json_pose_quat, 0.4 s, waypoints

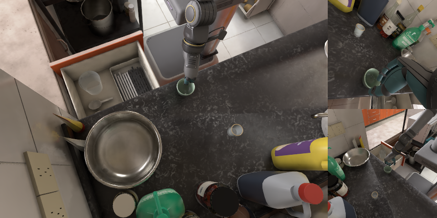R 246 411 298, -5 -8 -100, 55 83 -9, 17, tips 15 5 105, 17 33 96, 4 35 94. Camera 472 628 950, -15 -22 -96, -91 42 5
{"arm": {"position": [0.246, 0.411, 0.298], "rotation": [0.014, -0.287, -0.957, 0.044], "gripper": 0.017, "thumb": [0.015, 0.005, 0.105], "index": [0.017, 0.033, 0.096], "middle": [0.004, 0.035, 0.094]}}

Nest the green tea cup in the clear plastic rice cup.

{"arm": {"position": [0.246, 0.413, 0.238], "rotation": [0.013, -0.283, -0.958, 0.040], "index": [0.016, 0.034, 0.095], "middle": [0.004, 0.034, 0.094]}}
